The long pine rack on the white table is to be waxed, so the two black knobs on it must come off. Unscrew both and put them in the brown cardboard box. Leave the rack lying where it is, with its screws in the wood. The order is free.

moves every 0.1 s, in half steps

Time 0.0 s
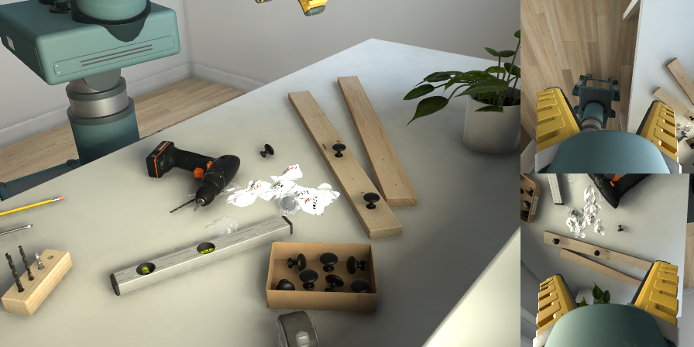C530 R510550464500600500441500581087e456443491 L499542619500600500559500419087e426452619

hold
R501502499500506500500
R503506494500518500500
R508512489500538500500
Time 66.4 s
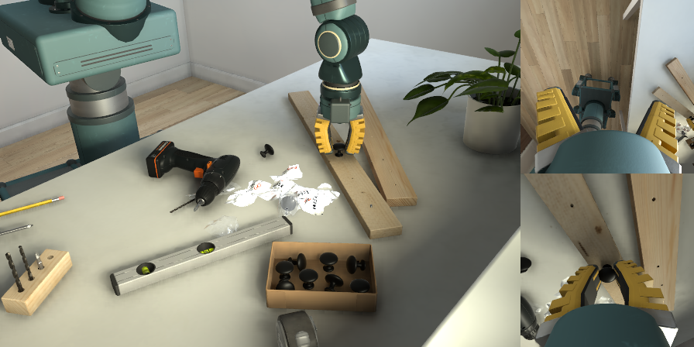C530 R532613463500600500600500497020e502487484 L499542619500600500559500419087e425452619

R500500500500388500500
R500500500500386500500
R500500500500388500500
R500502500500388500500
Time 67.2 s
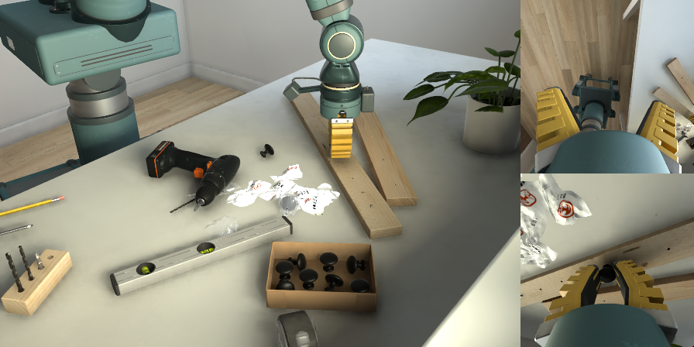C530 R532613463500600500493500600020e495488471 L499542619500600500559500419087e425452619

R500502500500388500500
R500500500500390500500
R500500500500390500500
R500502500500388500500
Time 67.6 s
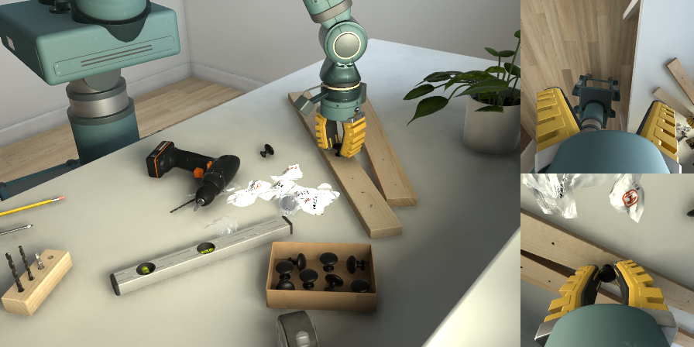C530 R532613463500600500428500570020e491490465 L499542619500600500559500419087e425452619

R500502500500388500500
R500500500500390500500
R500500500500388500500e477516469
R500502500500386500500
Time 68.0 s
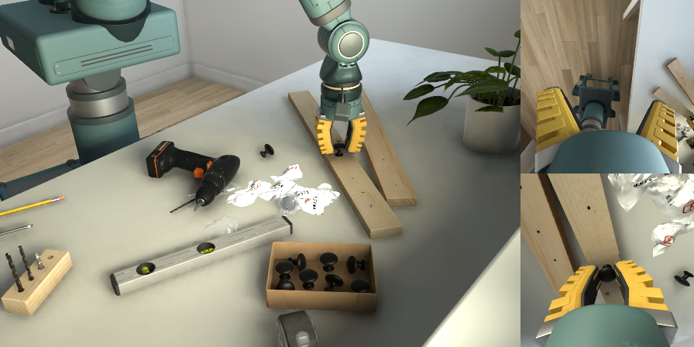C530 R532613463500600500401500484020e487493460 L500542619500600500559500419087e425452619

R499502499500386500507
R500500500500392500520
R500500500500422500500
R500500500500454500500
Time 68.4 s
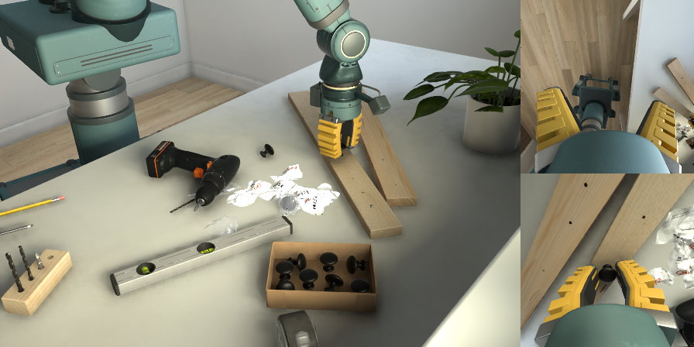C530 R532613463500600500435500424025e483495455 L499542619500600500559500419087e426452619

R500500500500478500500
hold
hold
hold
hold
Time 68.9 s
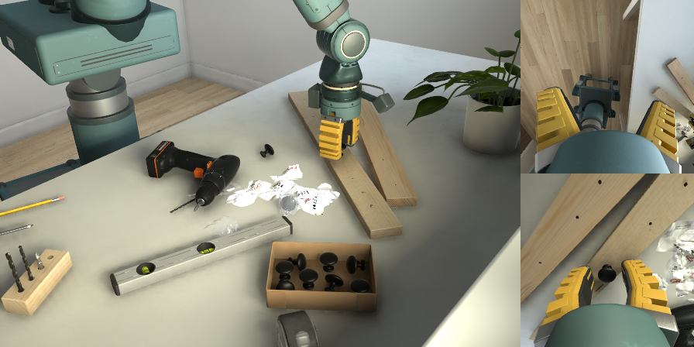C530 R532613463500600500446500416041e483496455 L499542619500600500559500419087e426452619

R500500500500548500500
R500500500500594500500e511490514
R501500501500612500500
R499502501500610500500
